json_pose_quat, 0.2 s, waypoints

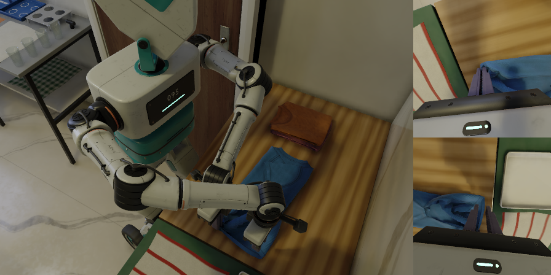R 574 -117 96, 1 3 -100, 7 -100 -3, 22. L 425 -121 18, 3 0 -100, -7 100 -1, 4. Base. Camera 706 -500 1013, -42 49 -77, 77 64 -1
{"right": {"position": [0.574, -0.117, 0.096], "rotation": [0.014, -0.999, -0.033, -0.004], "gripper": 0.022}, "left": {"position": [0.425, -0.121, 0.018], "rotation": [0.016, -0.034, 0.999, -0.002], "gripper": 0.004}, "base": [0.000, 0.000, 0.000]}

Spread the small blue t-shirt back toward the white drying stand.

{"right": {"position": [0.569, -0.117, 0.091], "rotation": [0.069, -0.997, -0.008, -0.014], "gripper": 0.026}, "left": {"position": [0.424, -0.121, 0.018], "rotation": [0.044, -0.038, 0.998, -0.010], "gripper": 0.005}}
